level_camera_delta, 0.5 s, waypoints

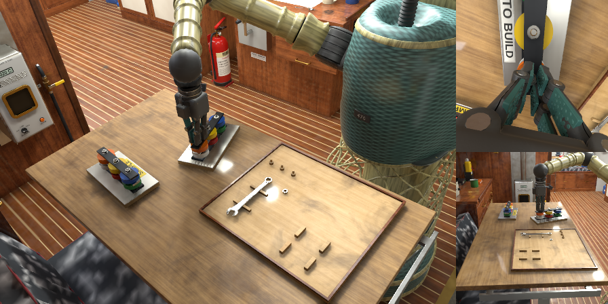R -153 710 927, 0 100 1, 79 0 -61, 8. Camera 1653, -6 64 76, 100 9 0

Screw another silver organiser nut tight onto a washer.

R500498499500623501492
